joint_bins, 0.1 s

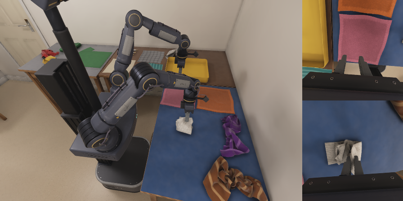R joints -42 63 -13 70 -21 72 45, 498 32 884, 0 -33 -94, -1 -94 33, 7. L joints 9 19 -6 92 -19 65 -12, 451 369 980, 0 0 -100, -7 -100 0, 33. Torso joints 491. Base. Camera 387 -501 1589, -13 68 -72, 99 13 -5

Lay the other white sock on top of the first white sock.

124 135 127 122 124 133 126 16 128 128 128 128 128 128 128 76 128 128 128 128
